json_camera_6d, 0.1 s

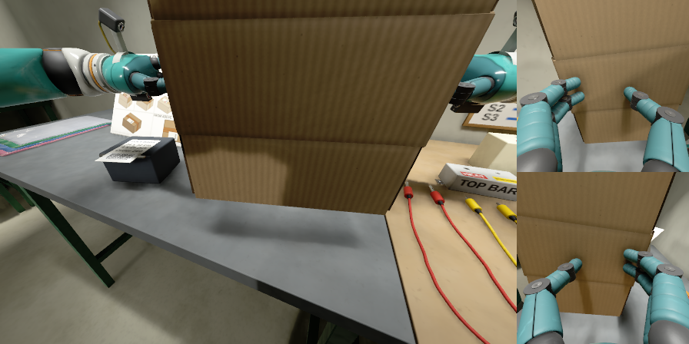R 201 -135 263, -99 -6 11, 12 -67 73, 60, tips 0 -39 146, 12 37 147, -12 38 147. L -96 -156 297, 99 7 -8, -10 66 -74, 59, tips 0 39 145, 12 -39 146, -12 -35 146. Base. Head 7 32. Camera 250, 0 -85 -53
{"right": {"position": [0.201, -0.135, 0.263], "rotation": [-0.026, -0.737, -0.676, 0.121, -0.673, 0.729], "gripper": 0.060, "thumb": [0.000, -0.039, 0.146], "index": [0.012, 0.037, 0.147], "middle": [-0.012, 0.038, 0.147]}, "left": {"position": [-0.096, -0.156, 0.297], "rotation": [-0.001, -0.749, -0.662, -0.105, 0.659, -0.745], "gripper": 0.059, "thumb": [0.000, 0.039, 0.145], "index": [0.012, -0.039, 0.146], "middle": [-0.012, -0.035, 0.146]}, "base": [0.000, 0.000, 0.000], "head": [0.115, 0.557]}

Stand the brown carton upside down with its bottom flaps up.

{"right": {"position": [0.189, -0.136, 0.262], "rotation": [-0.025, -0.735, -0.677, 0.120, -0.675, 0.728], "gripper": 0.065, "thumb": [0.000, -0.041, 0.147], "index": [0.012, 0.042, 0.148], "middle": [-0.012, 0.038, 0.147]}, "left": {"position": [-0.084, -0.155, 0.293], "rotation": [-0.002, -0.748, -0.663, -0.106, 0.660, -0.744], "gripper": 0.042, "thumb": [0.000, 0.032, 0.144], "index": [0.012, -0.032, 0.145], "middle": [-0.012, -0.033, 0.147]}, "base": [-0.001, -0.009, 0.018], "head": [0.115, 0.557]}
